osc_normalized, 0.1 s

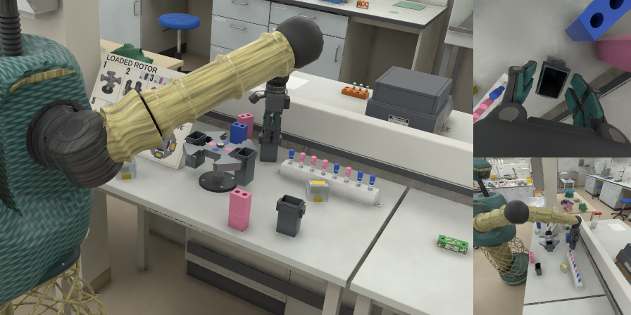R 850 -115 100, 0 0 -100, 75 67 0, 64. Base. Camera -518 -1110 881, 68 56 -46, 66 -74 7

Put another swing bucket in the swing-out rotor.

[0.000, 0.000, 0.000, 0.000, 0.000, 0.000, -0.15, 0.000, 0.000, 0.000]
